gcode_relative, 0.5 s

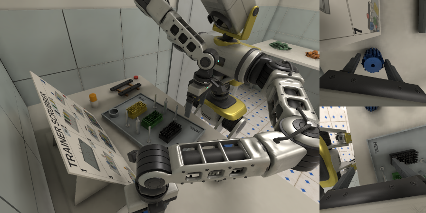R 209 50 111, 0 0 -100, 98 22 0, 109. L 560 231 41, 0 0 -100, -95 30 0, 68. Base. Camera 664 355 511, -51 -60 -61, -79 61 7

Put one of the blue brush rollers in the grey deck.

T2 G91 G1 X-0.3 Y-0.2 Z-2.5 A0.0 B0.1 C0.3 S43.0
